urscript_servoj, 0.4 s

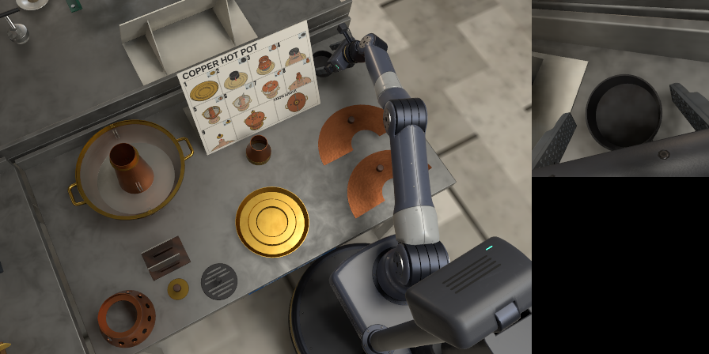R joints 22 79 29 39 52 110, 798 -183 788, 56 31 -77, 48 -88 0, 110. Torso joints 441. Base. Camera 32 483 2195, 31 -19 -93, -46 -89 3
servoj([0.3902, 1.3835, 0.4984, 0.6828, 0.9084, 1.9126])
rq_move(0)
set_torso([0.441])
set_base([0.000, 0.000, 0.0000])

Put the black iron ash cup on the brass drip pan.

servoj([0.3891, 1.4145, 0.4871, 0.6938, 0.8912, 1.8972])
set_base([0.000, 0.000, 0.0001])
